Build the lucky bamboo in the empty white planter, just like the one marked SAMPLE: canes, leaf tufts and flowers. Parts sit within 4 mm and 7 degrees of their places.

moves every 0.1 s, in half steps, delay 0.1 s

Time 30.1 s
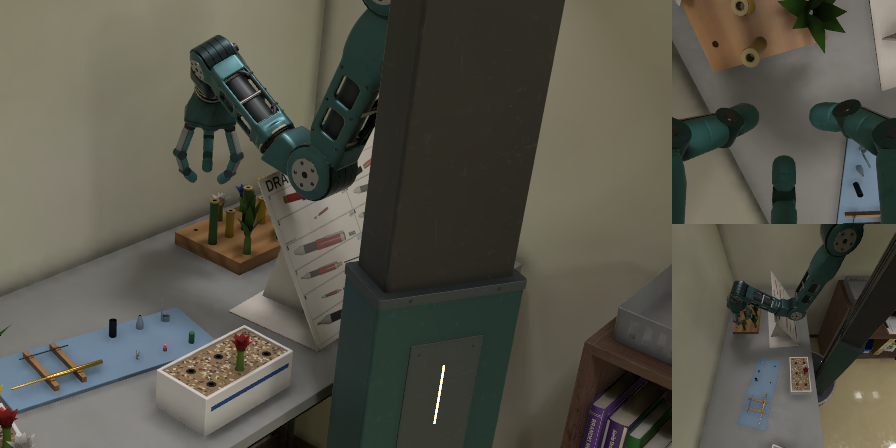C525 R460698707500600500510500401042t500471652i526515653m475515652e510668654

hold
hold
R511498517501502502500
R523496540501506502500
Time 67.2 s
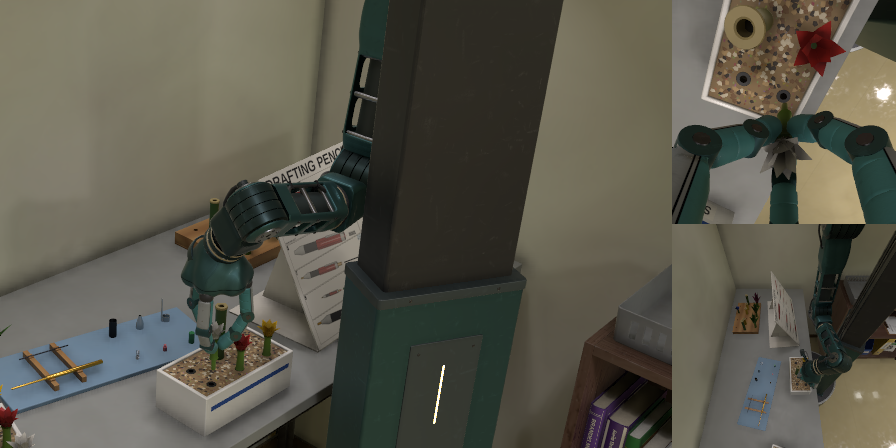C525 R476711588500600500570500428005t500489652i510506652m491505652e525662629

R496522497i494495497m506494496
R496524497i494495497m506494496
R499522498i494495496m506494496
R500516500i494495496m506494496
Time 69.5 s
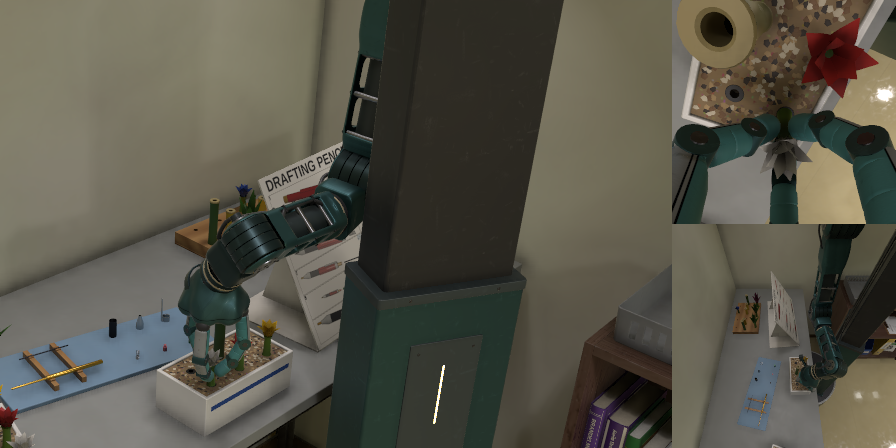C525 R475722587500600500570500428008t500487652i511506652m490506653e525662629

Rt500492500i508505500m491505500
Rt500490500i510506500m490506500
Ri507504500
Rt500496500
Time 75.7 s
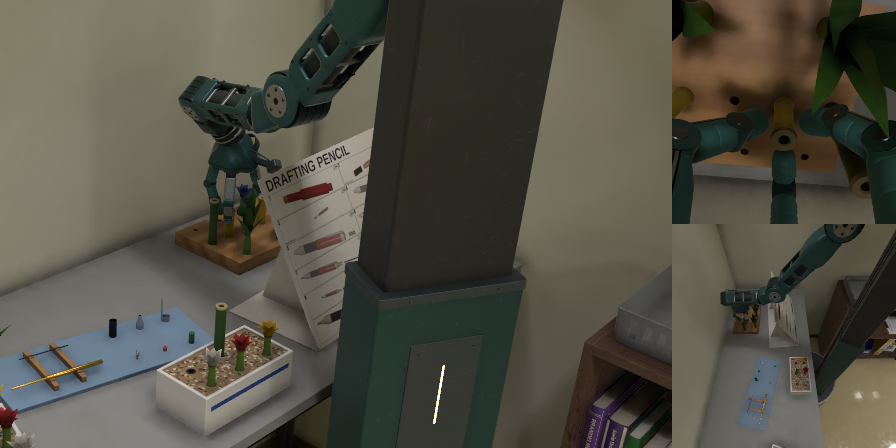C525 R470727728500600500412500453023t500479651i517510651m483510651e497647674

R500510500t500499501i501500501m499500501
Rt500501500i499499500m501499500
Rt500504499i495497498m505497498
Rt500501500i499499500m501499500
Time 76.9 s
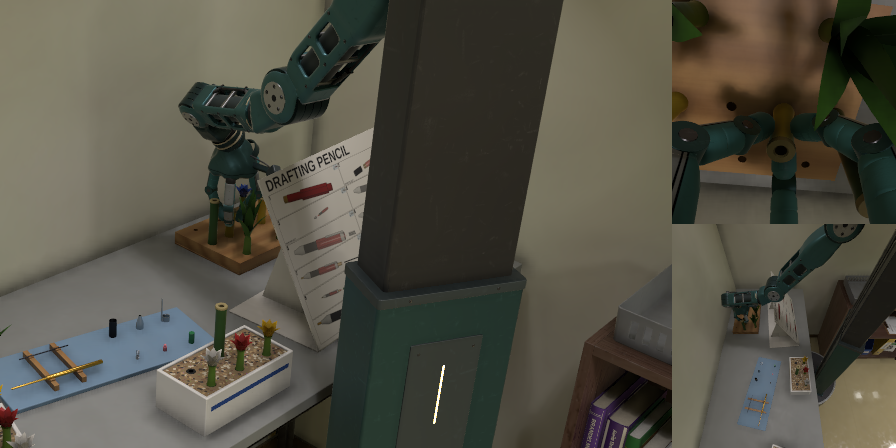C525 R470729728500600500412500453013t500484651i512507650m488507650e497646675

Ri493496497m507496497
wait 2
R500492500
R500482500
R500474500
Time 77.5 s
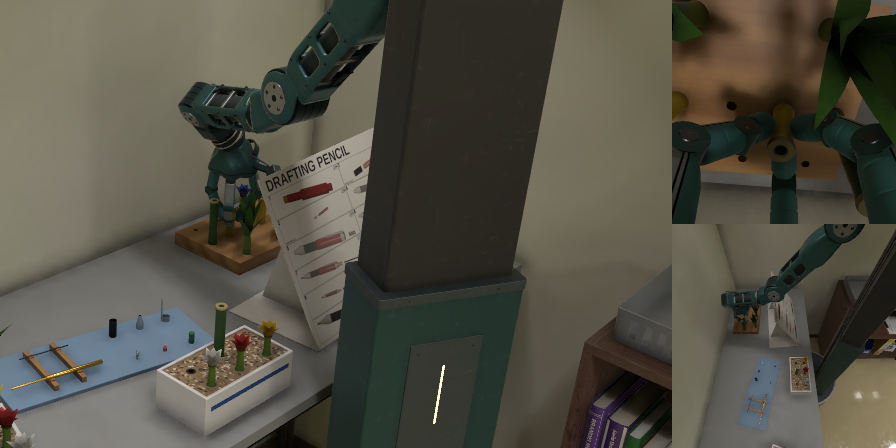C525 R470729728500600500412500453012t500484651i512507651m488507651e497647674

R498466501
R489460506500496500500
R477456508502492499500
R461450503503486501500
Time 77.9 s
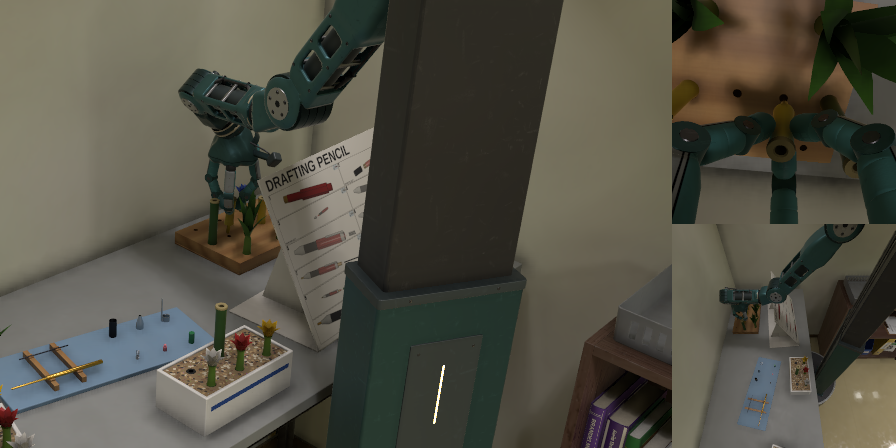C525 R470722728500600500412500452012t500484651i512507651m488507651e498648673

R449444489504480503500
R442444463504472503500
R445450439504466503500t500507497i494496497m506496497
R453458419504462503500
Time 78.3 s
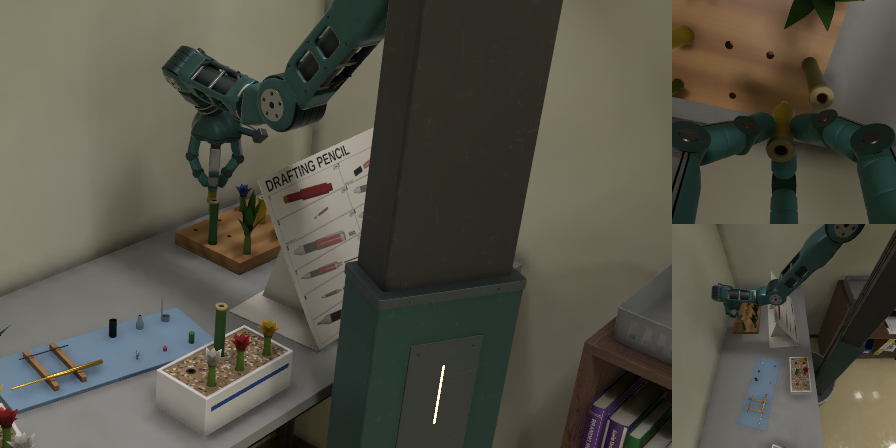C525 R460710726498600502420500440012t500484651i512507651m488507651e495648670

R461466408504462503500
R470474400502462504500
R476480395501460502500
R483484391501460502500
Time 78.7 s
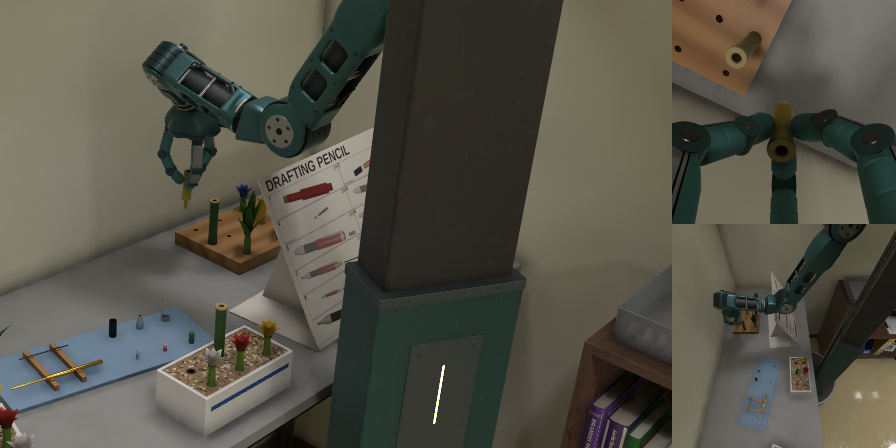C525 R451703707496600505439501420012t500484651i512507651m488507651e499654657

R489488388501460502500
R494490386500460500500
R497494386500462500500
R502496388498462501500
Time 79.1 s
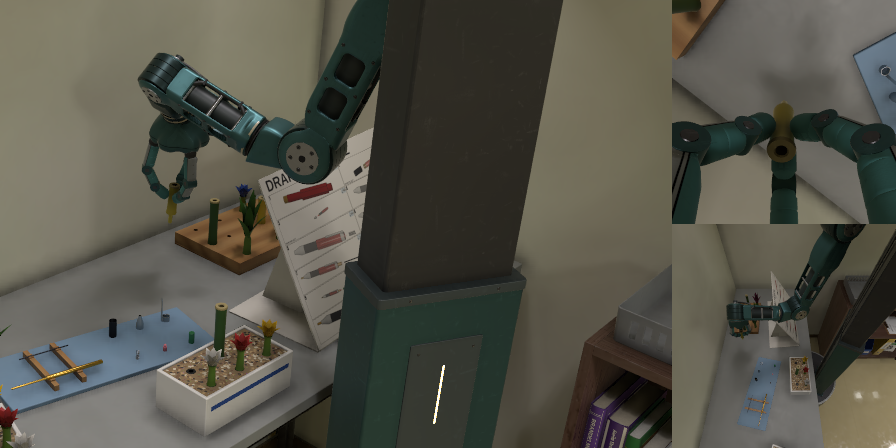C525 R448700684494600504465502406012t500484651i512507651m488507651e506659645

R507500388498462501500
R510502386498460501500
R513502387499460498500
R517504387499462498500
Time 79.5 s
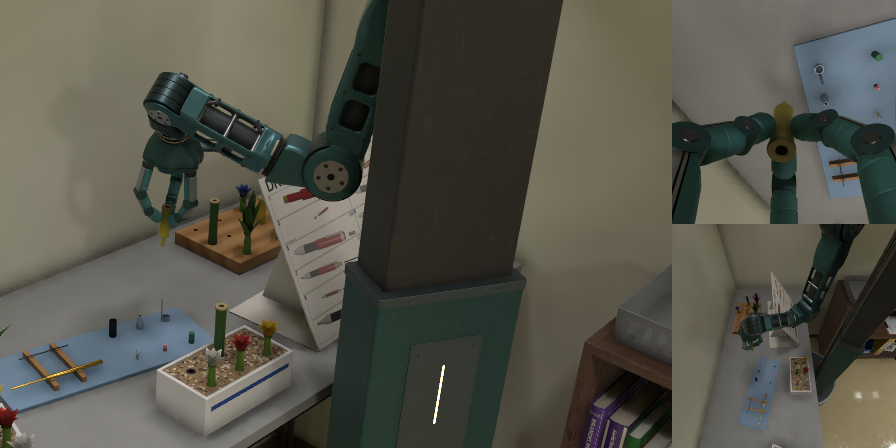C525 R448699660492600503493502400012t500484651i512507651m488507651e515661638

R518506389497462499500
R523510389497460499500
R526510391498460496500
R529512392498462496500
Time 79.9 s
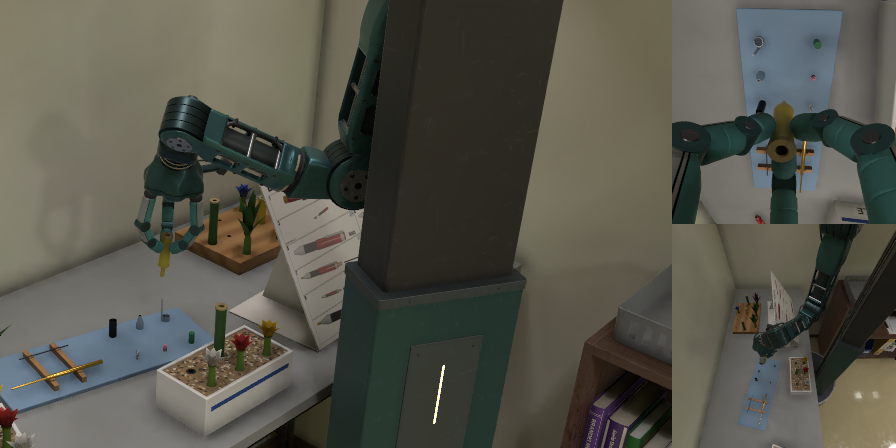C525 R452701636493600501521502402012t500484651i512507651m488507651e521662635

R532514393498462496500
R535516395500460496500
R540518400499462494500
R540520409499464494500t500508496i494496497m506496497
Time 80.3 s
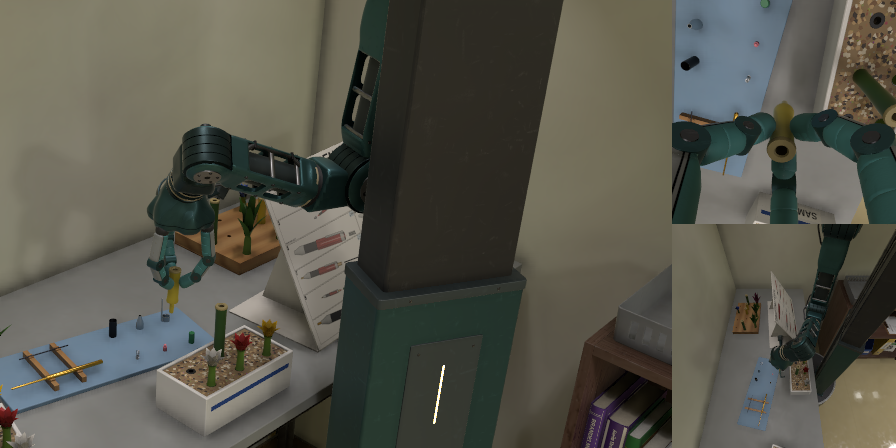C525 R459703614495600500548502412012t500484651i512507651m488507651e524662633

R536520422500468496500
R527518445500478496500
R518516466500486496500
R507510483
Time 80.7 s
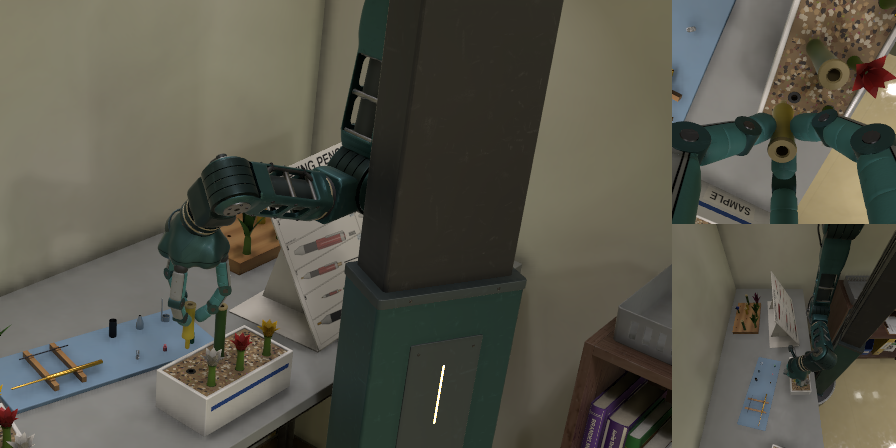C525 R466707597499600500566501425012t500485651i512507651m488507651e524662631

R502502495
hold
hold
R501510502
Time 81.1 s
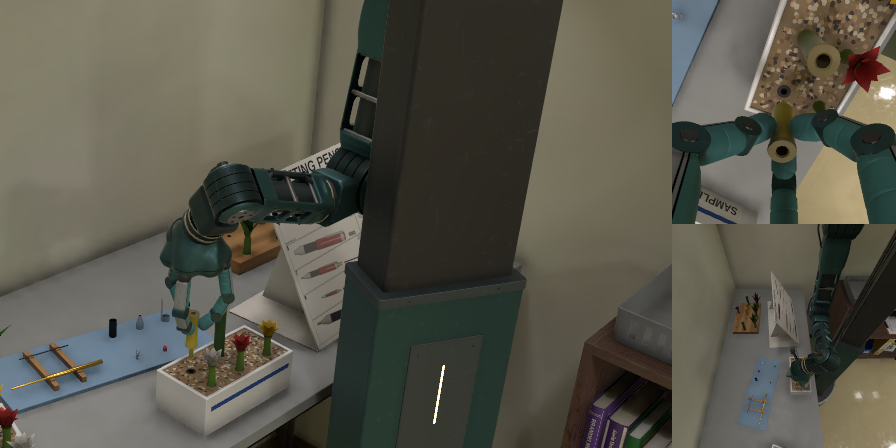C525 R467708595500600500568500427012t500485651i512507651m488507651e524662630

R501520502
R501526502
R501524502
R501518502
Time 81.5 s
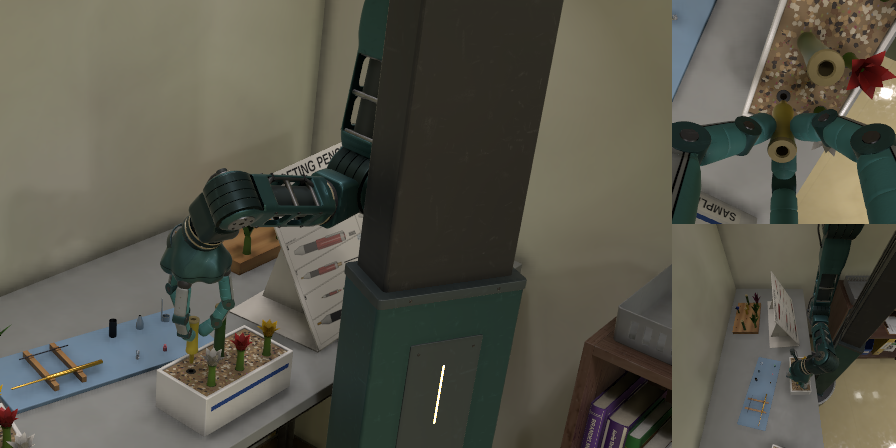C525 R468712595500600500568500427012t500485651i512507651m488507651e524662631

R500514500
R500512500
R500510500
R500506500
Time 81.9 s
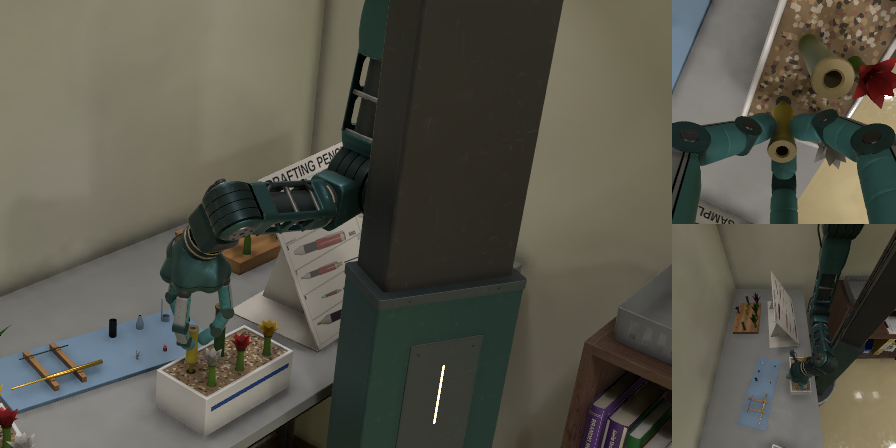C525 R468715596500600500568500427012t500485651i512507651m488507651e525662631

hold
hold
R500504500
R500510500
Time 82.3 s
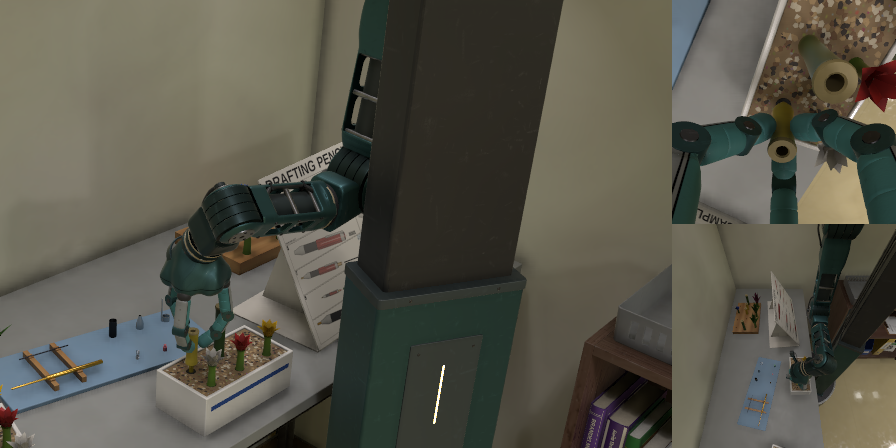C525 R468716596500600500568500427012t500485651i512507651m488507651e525662631

R500514500
R501516502
R501512502
R500508500t500506497i496497498m505498498
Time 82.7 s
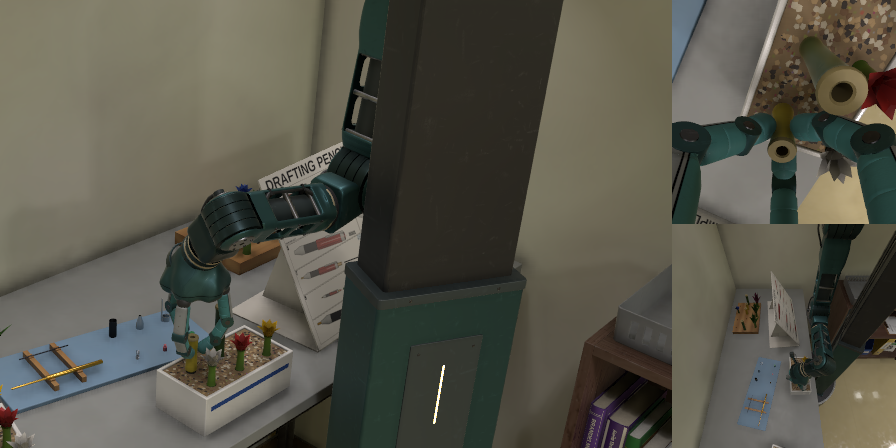C525 R468719596500600500568500427012t500485651i512507651m488507651e525662631

Rt500502499i499499499m502499499
Rt500499500i501500500m499500500
hold
hold
hold
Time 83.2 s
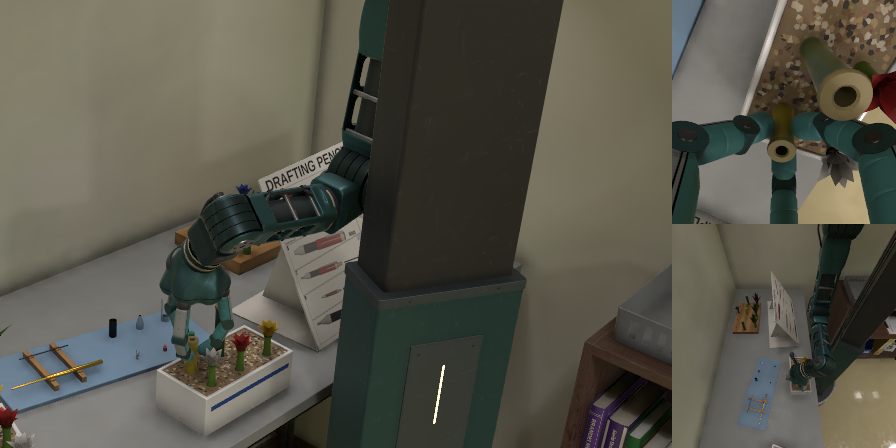C525 R468720596500600500568500427015t500483651i513508651m486508651e525662631

R500494500t500498500i503501500m497501500
R500486500t500493500i507504500m493504500
R500476500t500492501i507504501m493504501
R499470503t500495501
R494472514503500496500t500499501
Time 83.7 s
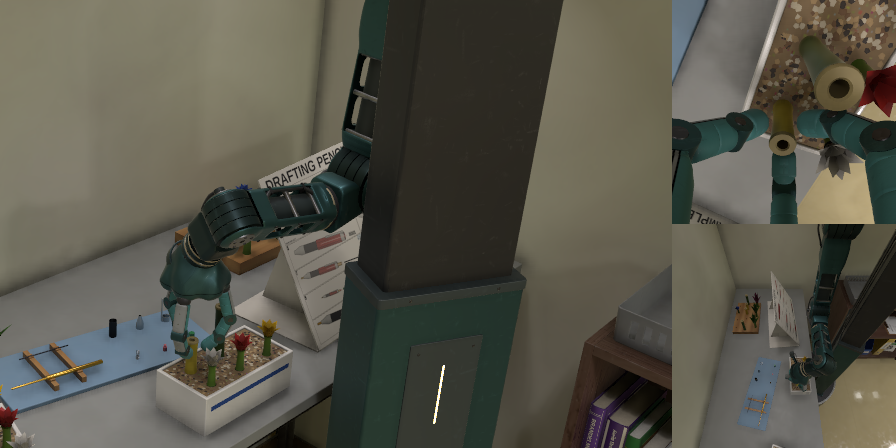C525 R468717595500600500568500427027t500477652i518511651m481511651e525662631

R489476531504502495500
R481478553503506494500
R474478575502508495500
R471478592502510495500
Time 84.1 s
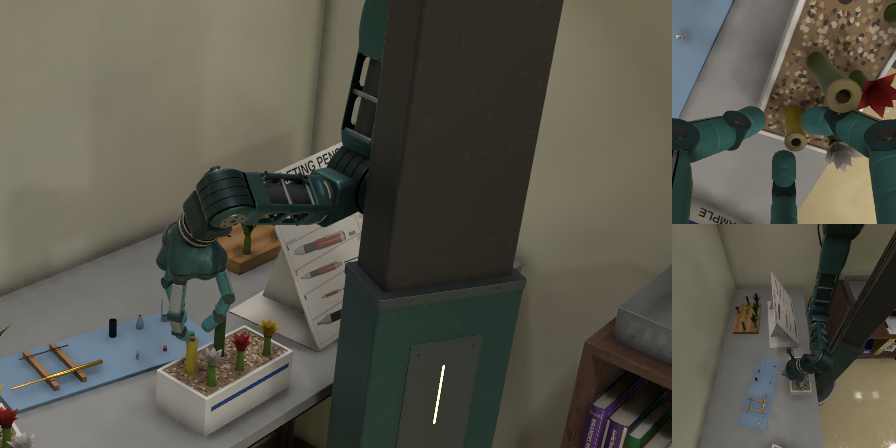C525 R466712600502600501568500426031t500476652i520512652m479512652e524662632

R475480608502510495500i503502501
R476480610499510498500
R480484608499508498500
R482486607499508498500
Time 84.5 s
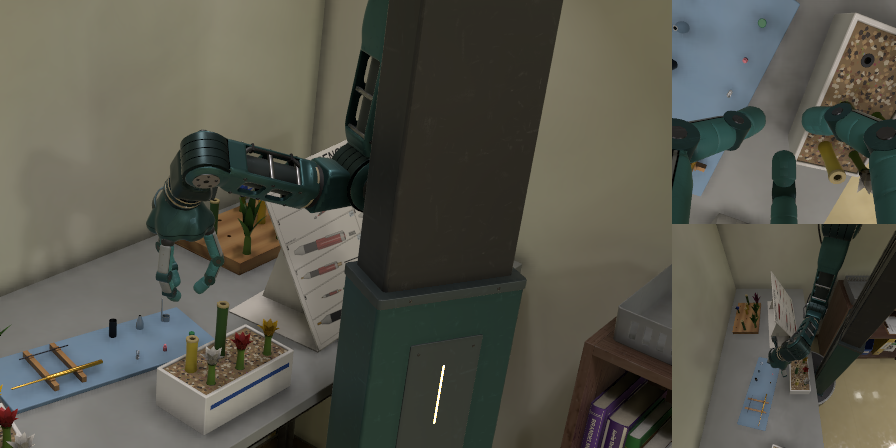C525 R460707622507600501561496421031t500476652i521512652m479512652e526663635

R483486606499508498500
R486488607500508500500
R491490607500508500500
R493490607500510500500
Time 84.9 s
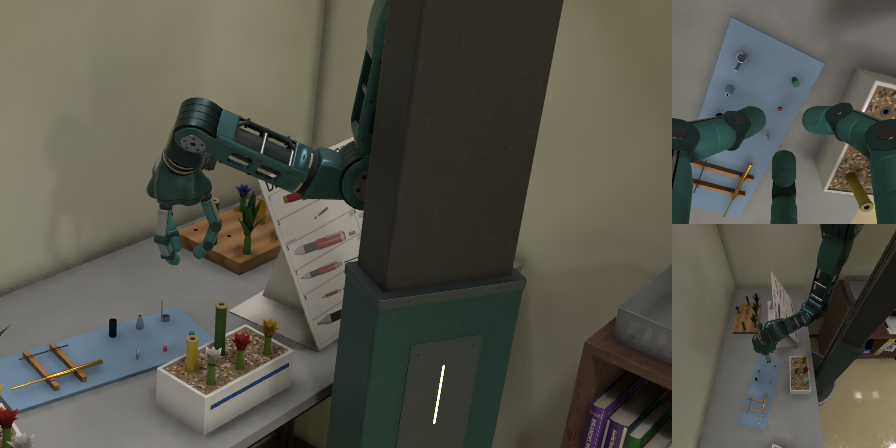C525 R457704645508600498556494418031t500476652i521512652m479512652e526663637

R496492608499510503500
R499496609499508503500
R503496609501508502500
R505496608501508502500
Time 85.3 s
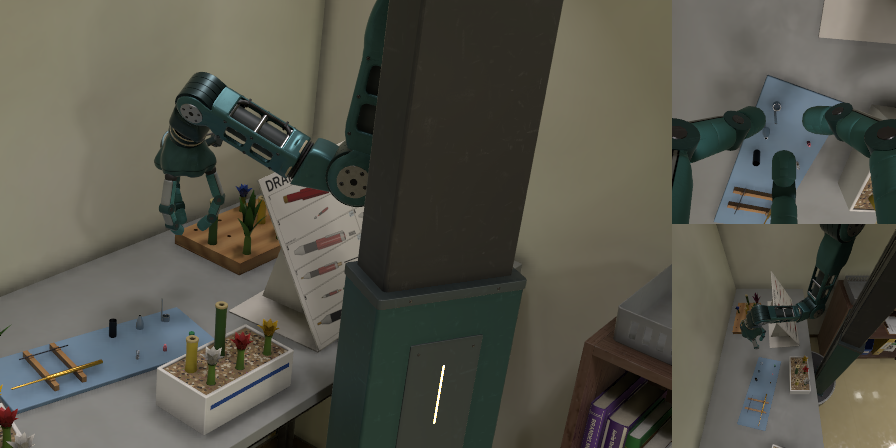C525 R457703668507600496551493414031t500476652i521512652m479512652e523662640

R509500608501508502500
R514502608501508502500
R517504606502508504500
R522506606502510504500
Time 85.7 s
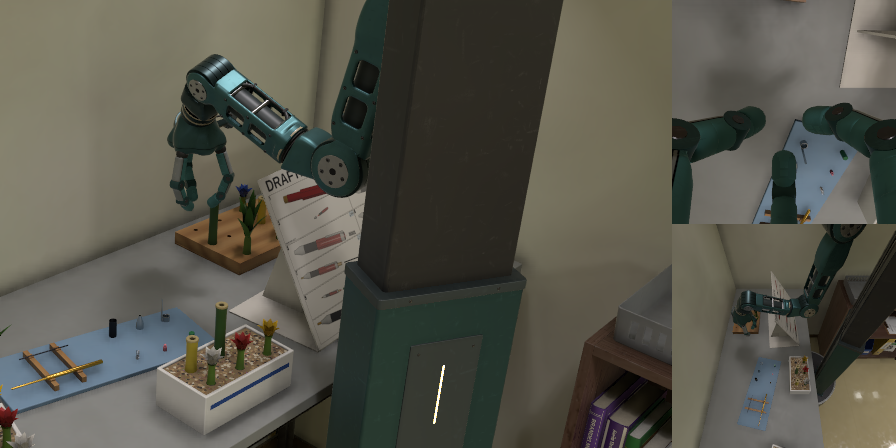C525 R459703690506600495546493411031t500476652i521512652m479512652e518662645

R524510605502510504500
R527512603504510503500
R533516600504510503500
R538520598504510503500
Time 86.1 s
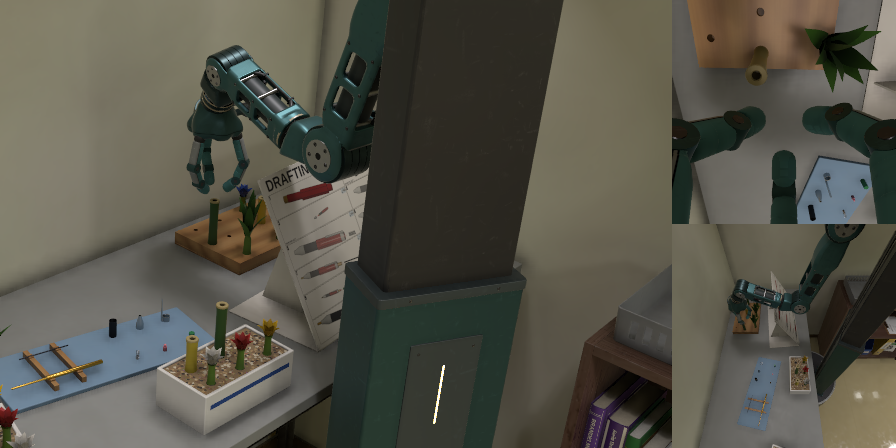C525 R464705713503600496539495408031t500476652i521512652m479512652e515660654

R544524597504512503500
R550530591505512502500
R553534583505512502500
R552538570505512502500
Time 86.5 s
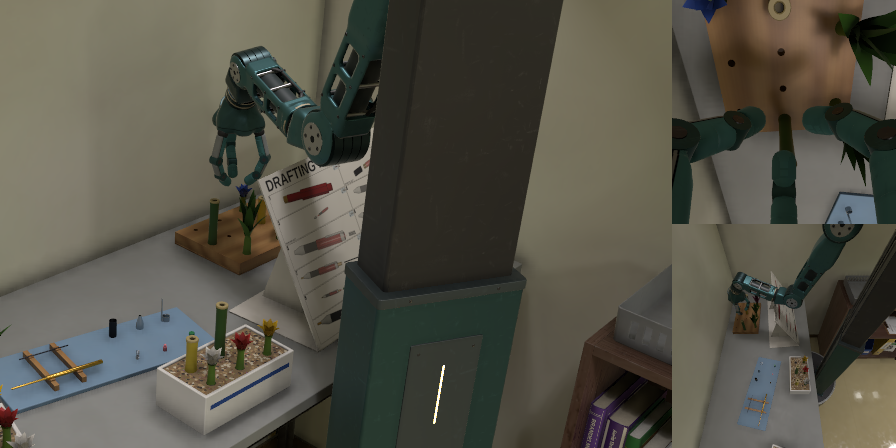C525 R472709731502600497533496406031t500476652i521512652m479512652e514657663

R548538556504512503500
R537534535503508501500
R524524519503506501500
R510514506
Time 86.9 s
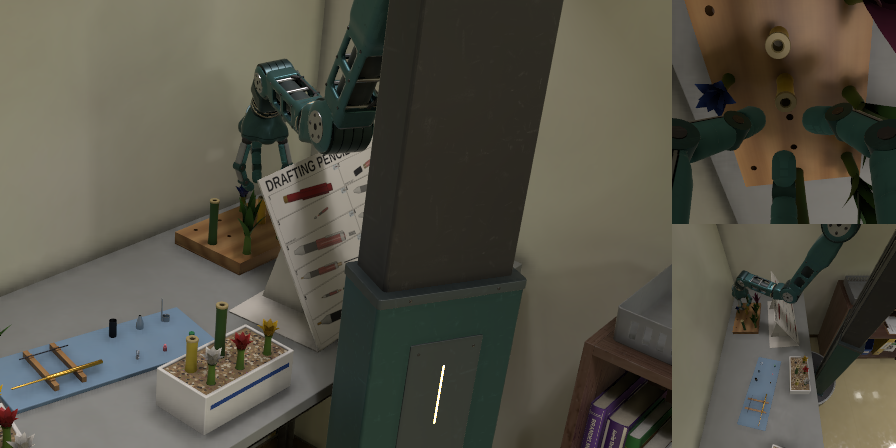C525 R483717745500600499524499403031t500476652i521512652m479512652e516655669

hold
R500500500
hold
R500502500
R500514500
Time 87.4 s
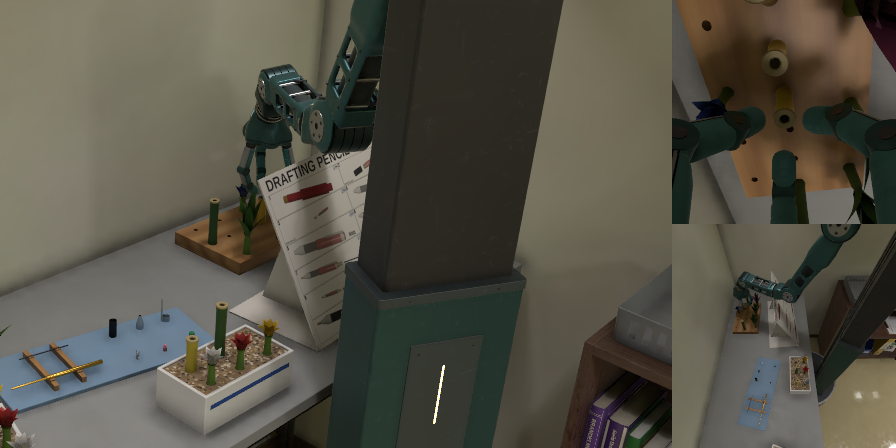C525 R484719746500600500523500403031t500476652i521512652m479512652e516655669

R500528500t500503500i498499500m502499500
R502538499t500502499i498499499
R502538499t500505498i494496498m506497498
R500530500t500502500i497498500m502499500
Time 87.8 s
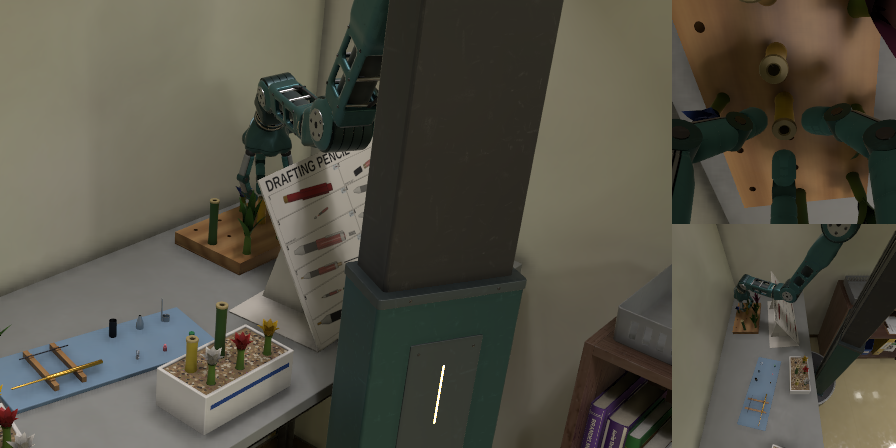C525 R485724746500600500523500403028t500478652i520511652m480511652e516655670

R500520500t500502500i498499499m502499499
R500510500t500499501i501501501m499500501
Rt500501500i499499500m501499500
Rt500504498i495497498m505497498
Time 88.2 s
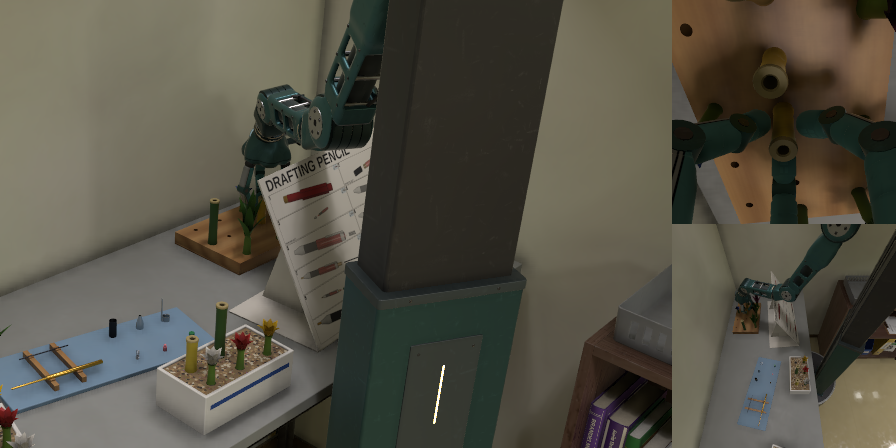C525 R485729746500600500523500403022t500480652i517510651m483510651e516655671

Rt500503501i498499501m502499501
Rt500503501i498499501m502499501
Ri499499502m501499502
Rt500505500i497498500m504498500
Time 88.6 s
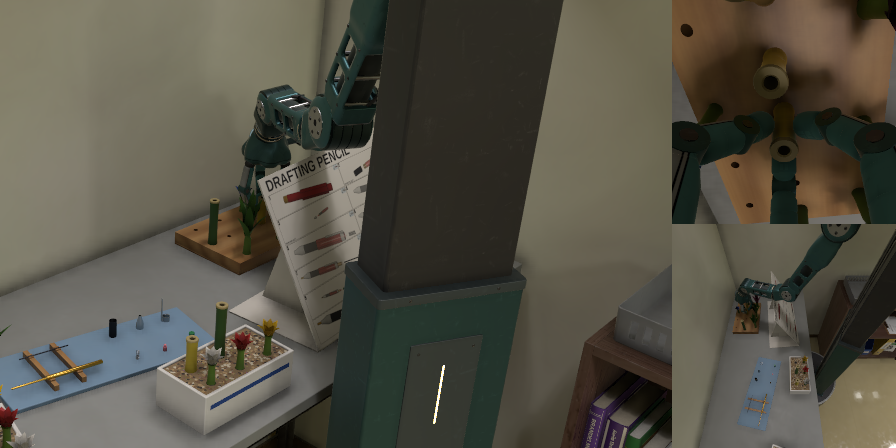C525 R485729746500600500523500403017t500483652i515508652m485509652e516655671

Rt500505500i496498500m504497500
Rt500502499i497499499m503499499
Rt500504497i493496496m506496496
Rt500507495i489494493m511494493
Rt500509495i489493493
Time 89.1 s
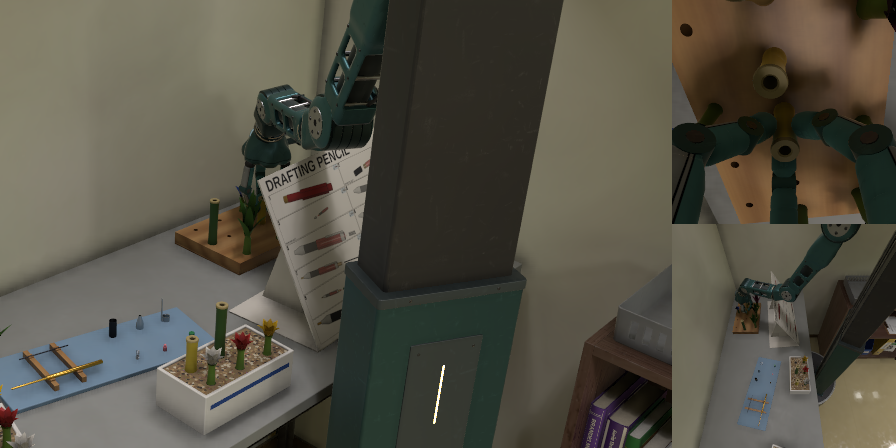C525 R485729746500600500523500403013t500485652i513508653m487507652e516655671

Rt500508496
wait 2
R500492500
R500482500
R500474500
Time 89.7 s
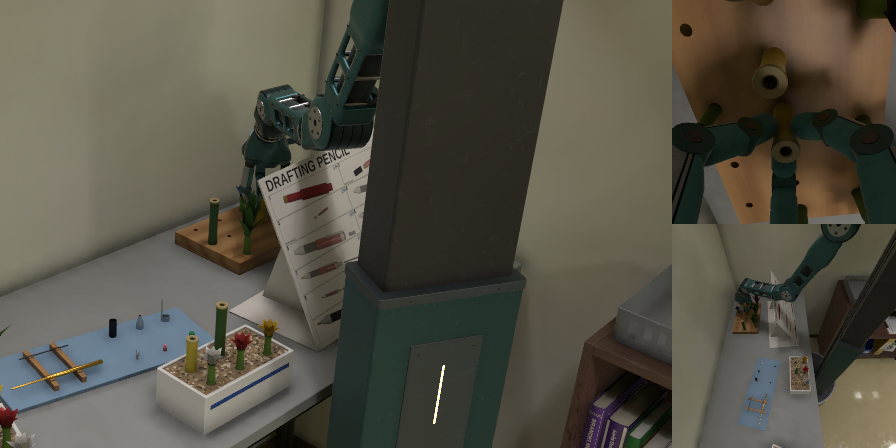C525 R485728746500600500523500403012t500486652i513507652m488507652e516655671

R499464498
R495446491503498501500
R492432480506498503500
R483426459509494504500
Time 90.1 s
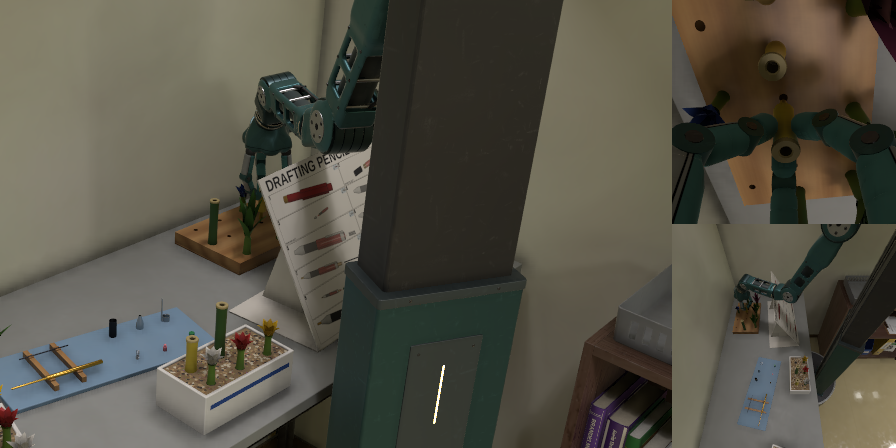C525 R484721745500600501523501403012t500486652i513507652m488507652e517656668

R472428438509492504500
R463436422506490503500
R459446413504488503500
R455458406501486502500
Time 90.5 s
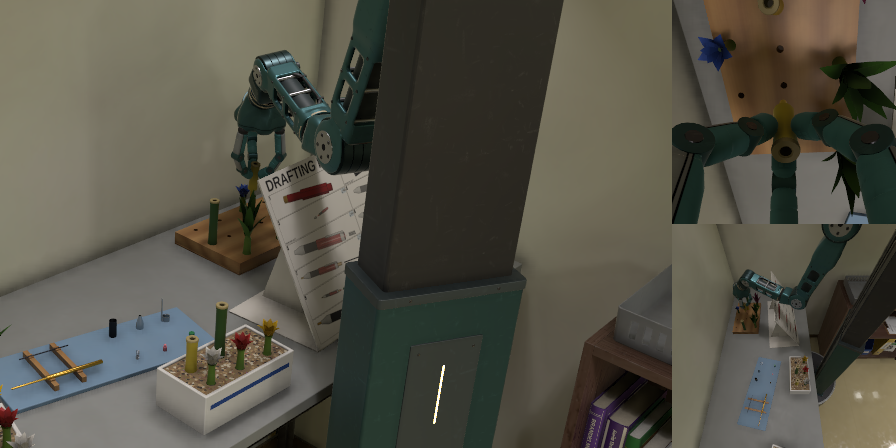C525 R479706734496600507528508404012t500486652i513507652m488507652e519660657

R455468402501484502500
R459476400498484501500
R460482399496484500500
R463488395496484500500
